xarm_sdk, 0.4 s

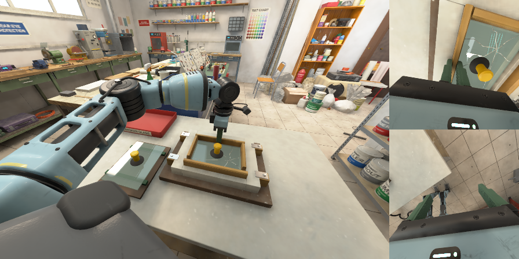R 428 -350 197, 0 0 -100, 0 -100 0, 110. L 603 209 72, 1 0 -100, -94 -34 0, 12. Base. Camera 193 50 425, 66 46 -59, 57 -82 0
right.set_servo_cartesian([428.4, -349.6, 196.9, -180.0, 0.0, -0.1])
right.set_gripper_position(850)
left.set_servo_cartesian([602.9, 208.9, 72.3, -179.8, -0.2, -70.3])
left.set_gripper_position(91)
base.move(0.0, 0.0, 0.0)

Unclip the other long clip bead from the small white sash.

right.set_servo_cartesian([428.5, -349.6, 196.8, -180.0, 0.0, -0.1])
left.set_servo_cartesian([603.9, 209.6, 87.1, -179.7, -0.3, -70.3])
left.set_gripper_position(0)
base.move(0.1, 0.0, 0.0)
